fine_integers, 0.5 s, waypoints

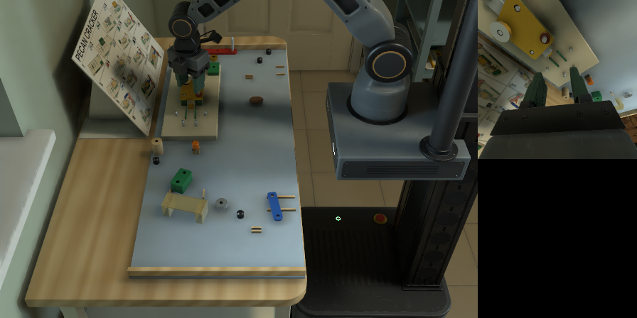R 551 -49 136, 0 0 -100, -85 52 0, 42. Base. Camera 375 1151 1025, 3 -71 -70, -100 -2 -2
55070,-4896,13564,-15310,27416,-67,4210,0,0,0

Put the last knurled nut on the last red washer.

51776,6834,12370,-23944,20349,-6,4210,2,0,3
